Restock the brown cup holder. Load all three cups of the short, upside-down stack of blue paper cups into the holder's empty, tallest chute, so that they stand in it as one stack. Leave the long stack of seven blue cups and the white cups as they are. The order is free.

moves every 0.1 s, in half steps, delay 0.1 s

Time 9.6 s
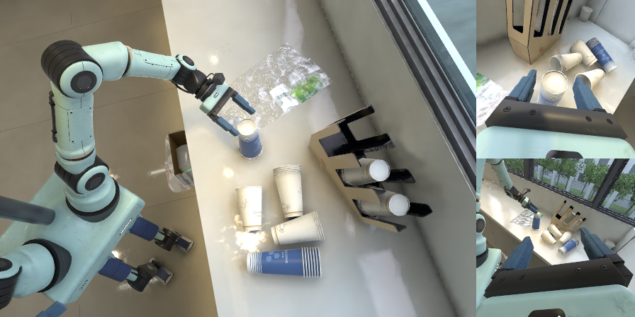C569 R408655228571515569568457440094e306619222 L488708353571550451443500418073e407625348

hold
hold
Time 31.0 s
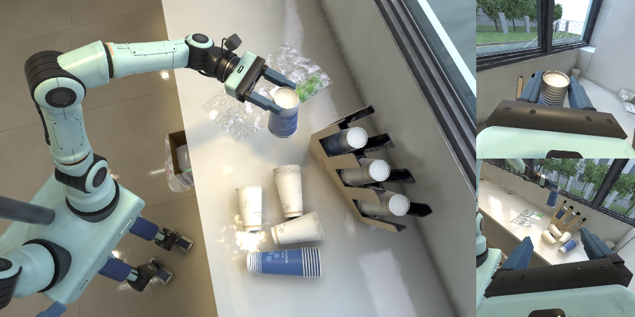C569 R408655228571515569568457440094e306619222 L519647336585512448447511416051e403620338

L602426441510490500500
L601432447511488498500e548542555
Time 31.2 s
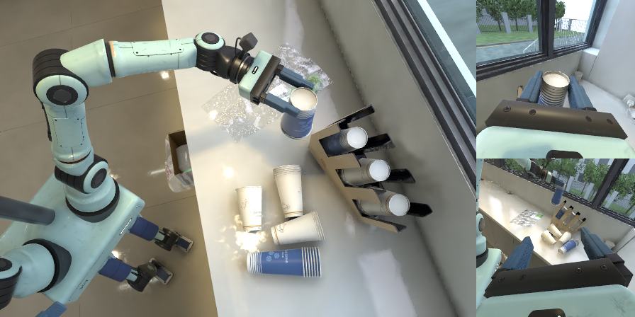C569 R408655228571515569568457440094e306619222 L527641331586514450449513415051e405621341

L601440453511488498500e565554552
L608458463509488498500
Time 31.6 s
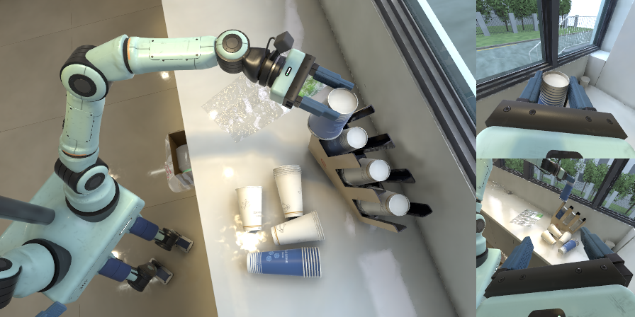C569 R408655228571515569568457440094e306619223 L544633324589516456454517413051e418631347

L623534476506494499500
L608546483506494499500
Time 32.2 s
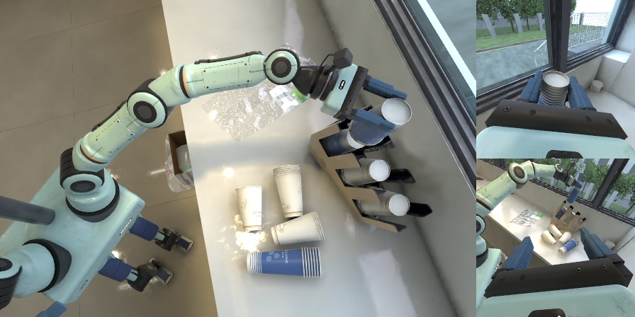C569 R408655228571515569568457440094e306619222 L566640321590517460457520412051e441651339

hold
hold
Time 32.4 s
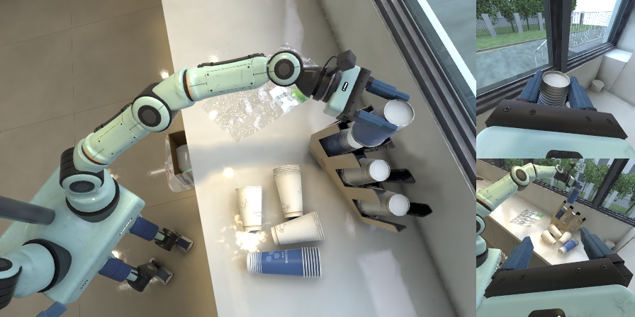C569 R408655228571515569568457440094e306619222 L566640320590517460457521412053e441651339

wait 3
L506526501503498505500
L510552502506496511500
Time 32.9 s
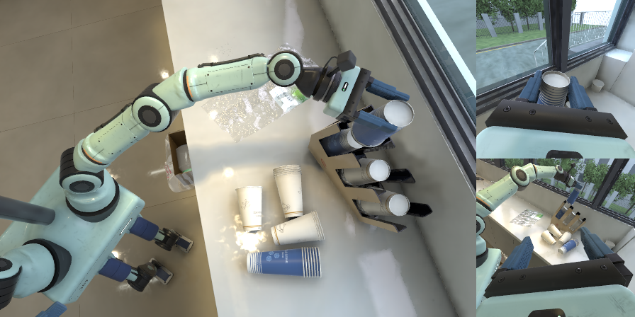C569 R408655228571515569568457440094e306619222 L566641320590517460457521412052e441651339

L511584506509496516500
L509600514509496518500
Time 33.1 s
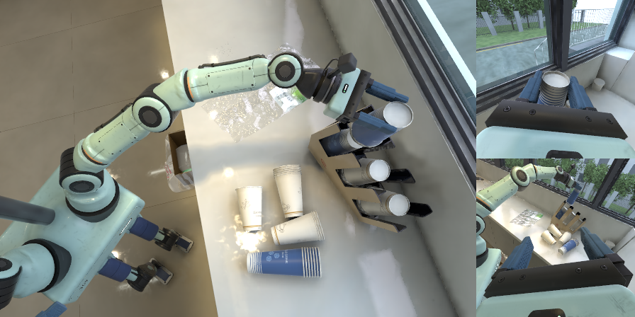C569 R408655228571515569568457440094e306619222 L567645321590521461457521412052e442652339

L501608523507496514500
L492610527504498509500
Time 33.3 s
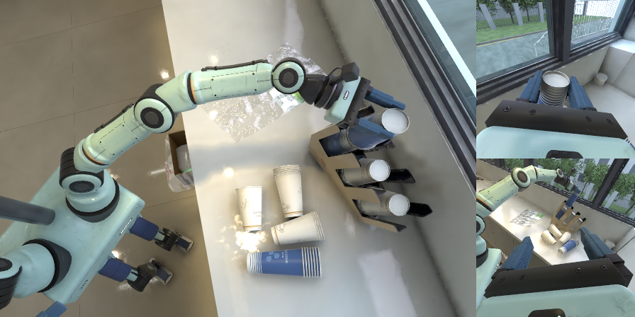C569 R408655228571515569568457440094e306619222 L568654322589526463457521412052e442653340

L486608530
L483606531502500502500
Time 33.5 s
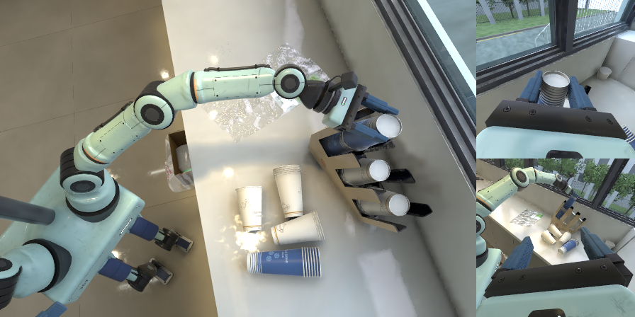C569 R408655228571515569568457440094e306619222 L567663324589529464457521412051e440652344

L484600529
L484594527500500500510
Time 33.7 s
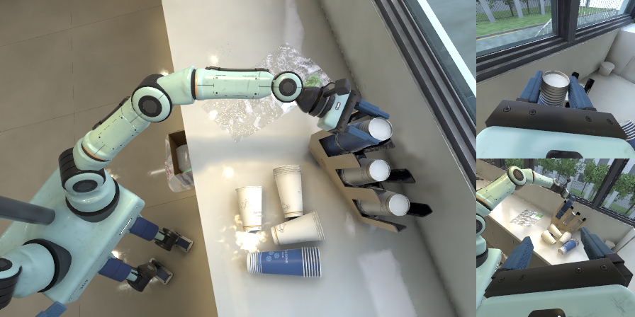C569 R408655228571515569568457440094e306619222 L566671327589529464457521412051e439654349

L485580525500500500504
L487566522
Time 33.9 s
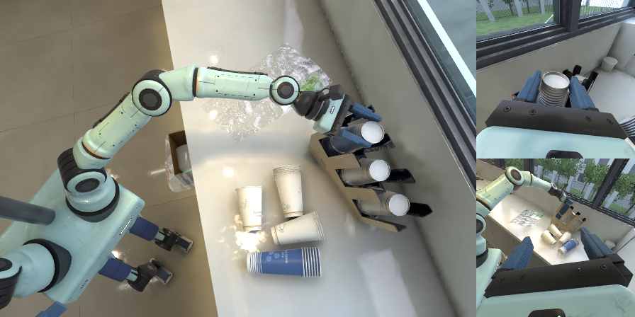C569 R408655228571515569568457440094e306619222 L565679329589529464457521412060e438656354

L491554516
L493548513
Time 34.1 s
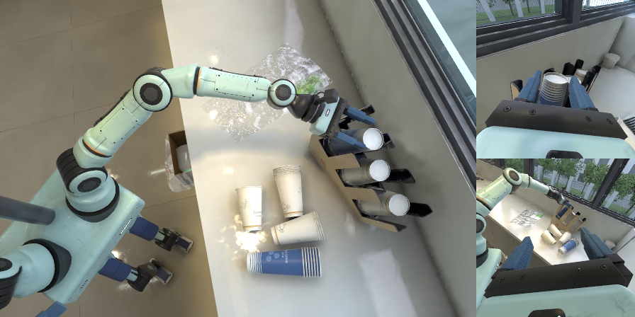C569 R408655228571515569568457440094e306619222 L563684331589529464457521412055e437658357

L494542511
L496534509
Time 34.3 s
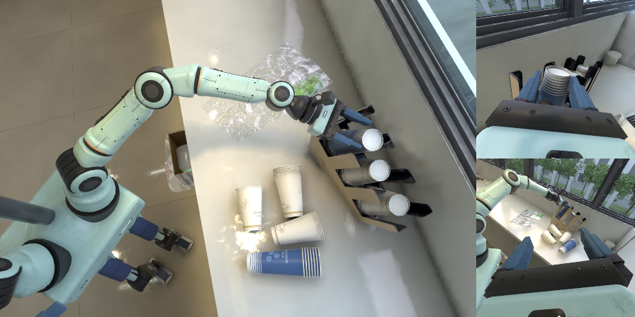C569 R408655228571515569568457440094e306619222 L563688332589529464457521412055e437660359

L497522505
L497512504500500500508
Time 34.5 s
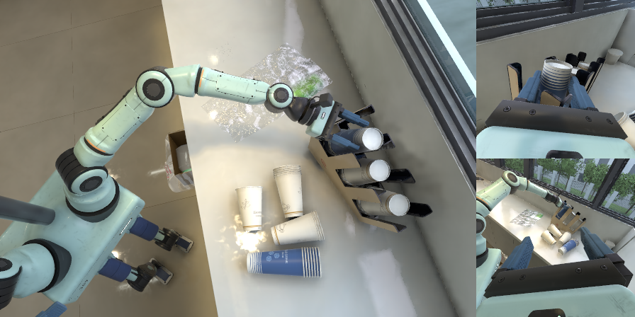C569 R408655228571515569568457440094e306619222 L563691332589529464457521412055e437661360

hold
hold
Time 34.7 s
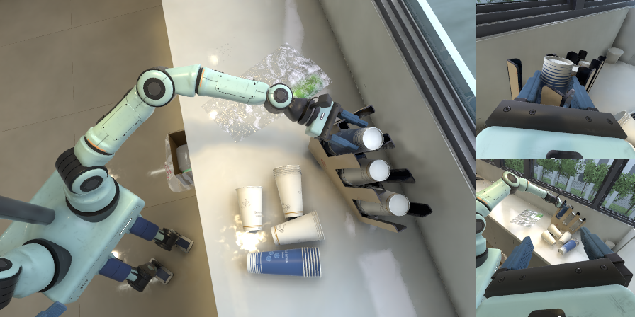C569 R408655228571515569568457440094e306619222 L562692333589529464457521412055e437662360

hold
hold
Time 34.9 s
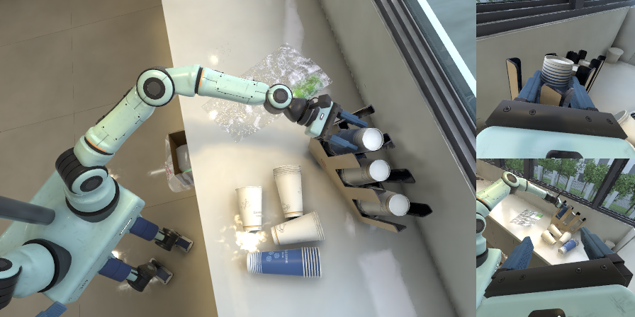C569 R408655228571515569568457440094e306619222 L562692333589529464457521412055e437662361

hold
hold
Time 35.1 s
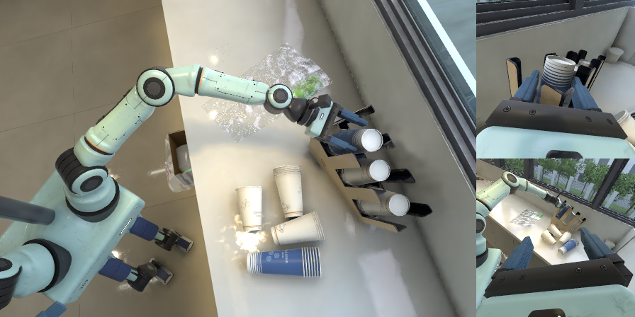C569 R408655228571515569568457440094e306619222 L562692333589529464457521412063e437662361

hold
hold
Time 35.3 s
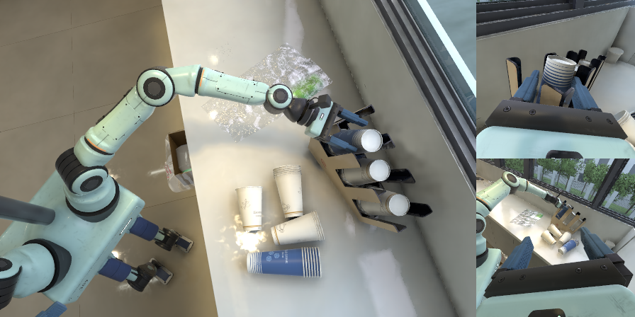C569 R408655228571515569568457440094e306619222 L562692333589529464457521412063e437662360

L503486495501498504500
L506470489505496507500
L509458484508492512500
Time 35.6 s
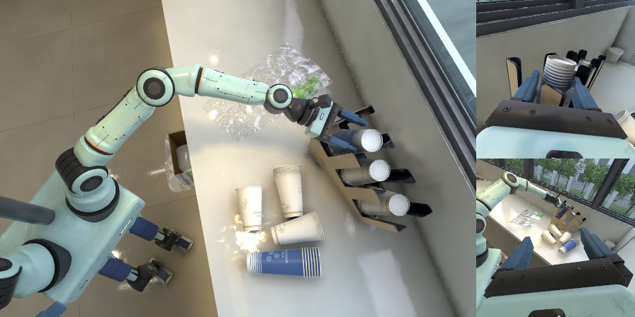C569 R408655228571515569568457440094e306619222 L562691332588530464457521412063e437660358

L511460486509490516500
L510470490512484523500
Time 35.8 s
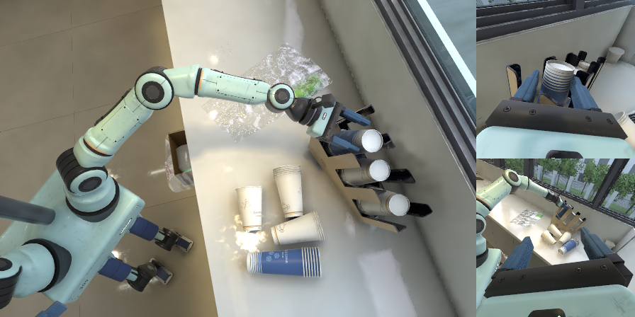C569 R408655228571515569568457440094e306619222 L563688331588534467458521412063e438655352

L509482496514480529500
L508486500516478530500
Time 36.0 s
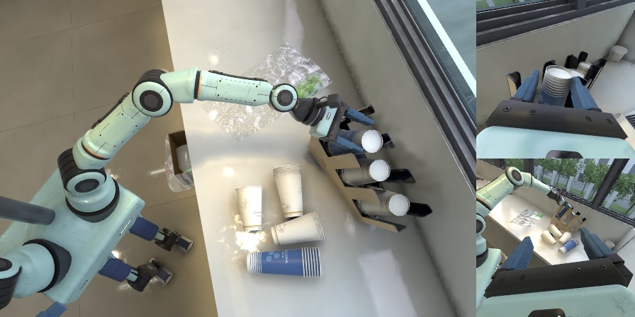C569 R408655228571515569568457440094e306619222 L564686330587541471460521411063e440651344

L507490504517478528500
L509496504516478524500
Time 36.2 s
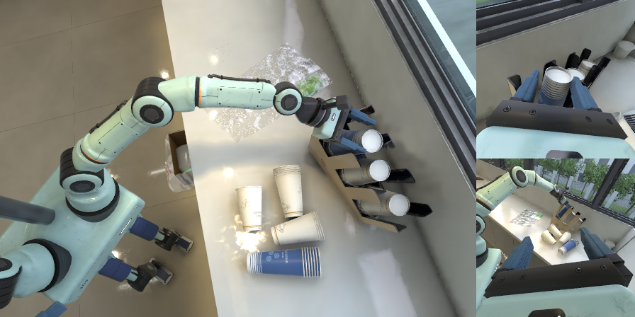C569 R408655228571515569568457440094e306619222 L565685330584549478464522409063e441650337

L512500502512480519500
L514502501509482514500
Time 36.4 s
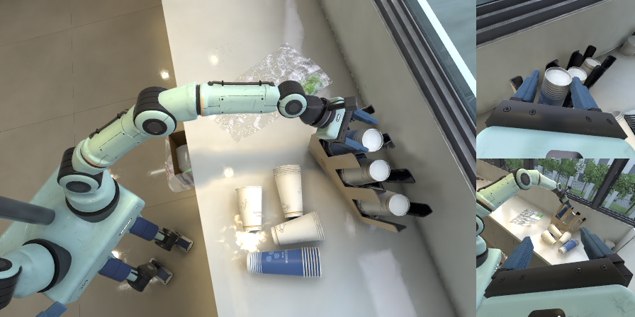C569 R408655228571515569568457440094e306619222 L566685330582556485468524408063e444652332

L513504498506484509500
L511504498505488505500
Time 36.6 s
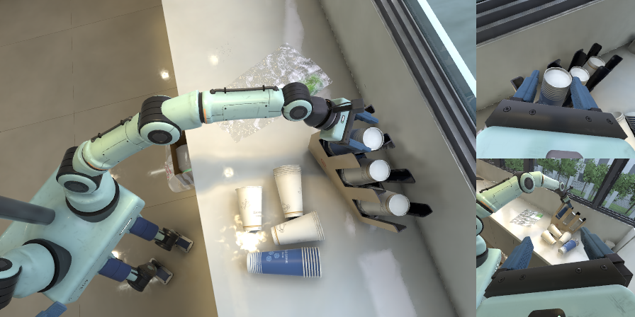C569 R408655228571515569568457440094e306619222 L567685330580559491471525407063e446655329

L509502498504490503500
L506502499502494500500
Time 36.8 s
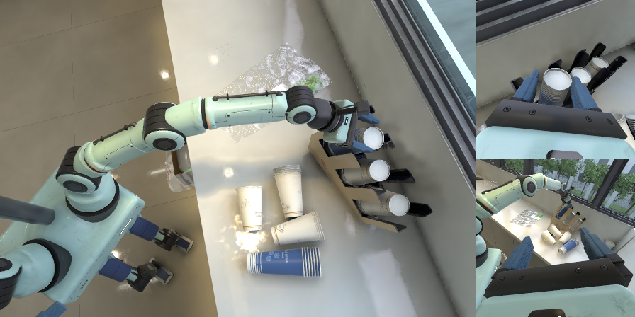C569 R408655228571515569568457440094e306619222 L568685330579561494474525407063e447656327

hold
hold
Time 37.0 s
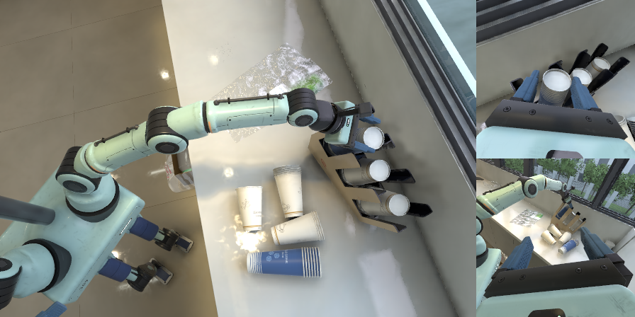C569 R408655228571515569568457440094e306619222 L568685330579561496476526407063e447657326

hold
hold
L500498500500500500490
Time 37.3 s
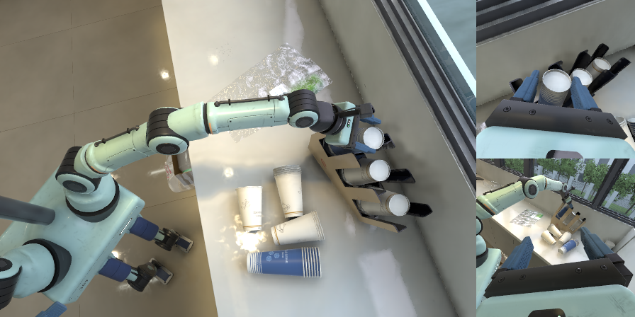C569 R408655228571515569568457440094e306619222 L568685330579561496476526406063e447657326

hold
hold
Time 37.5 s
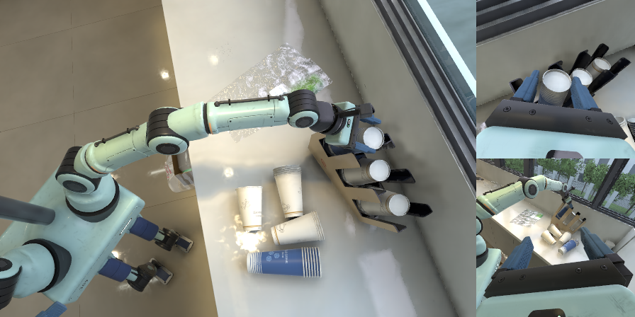C569 R408655228571515569568457440094e306619222 L568685330579561496476526406056e447657326

hold
hold
hold
